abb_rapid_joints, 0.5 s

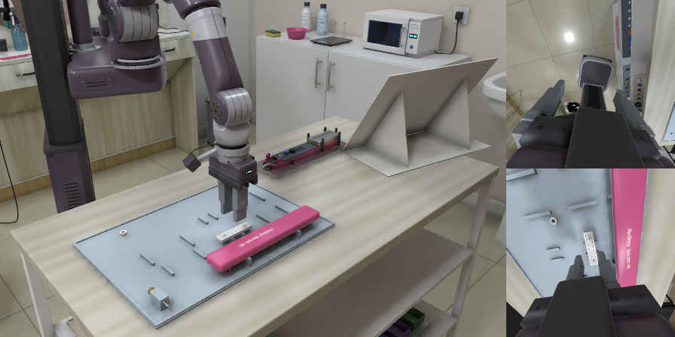R joints 74 39 45 65 0 32 -97, 177 -603 69, 0 1 -100, 39 -92 -1, 29. L joints -16 18 4 134 0 25 16, 333 107 236, 0 0 -100, 0 -100 0, 94. Torso joints 819. Base. Camera -70 -1414 572, 30 85 -43, 94 -34 0
T_ROB_R: MoveAbsJ [74.2,39.3,44.6,65.2,0.1,31.5,-97.1], vmax, fine, tool0;
T_ROB_R: g_MoveTo 29.3;
T_ROB_L: MoveAbsJ [-16.2,17.5,3.6,133.8,0.2,25.1,16.1], vmax, fine, tool0;
T_ROB_L: g_MoveTo 94.0;
Set_torso [819.2];
Set_base [0.0,0.0,0.0];

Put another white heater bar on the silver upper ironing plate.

T_ROB_R: MoveAbsJ [74.2,40.3,44.7,64.6,-0.3,30.5,-96.8], vmax, fine, tool0;
T_ROB_L: MoveAbsJ [-16.3,17.5,3.6,133.8,0.1,25.2,16.2], vmax, fine, tool0;
